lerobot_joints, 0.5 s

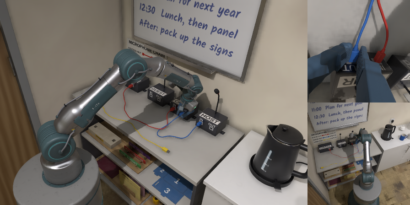R joints 18 46 78 25 57 -31, 689 -123 809, 14 33 -93, -1 94 33, 14. Torso joints 40. Base. Camera -264 -744 1663, 62 53 -57, 67 -74 3
{"j1.pos": 18.1, "j2.pos": 46.2, "j3.pos": 77.6, "j4.pos": 25.2, "j5.pos": 56.7, "j6.pos": -31.4, "grip.pos": 15, "t1.pos": 40.4, "forward.pos": 0.0, "left.pos": 0.0, "turn_left.pos": 0.0}

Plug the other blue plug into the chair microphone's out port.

{"j1.pos": 18.1, "j2.pos": 46.1, "j3.pos": 77.9, "j4.pos": 25.3, "j5.pos": 56.6, "j6.pos": -31.5, "grip.pos": 36, "t1.pos": 40.3, "forward.pos": -0.1, "left.pos": -0.2, "turn_left.pos": 0.0}
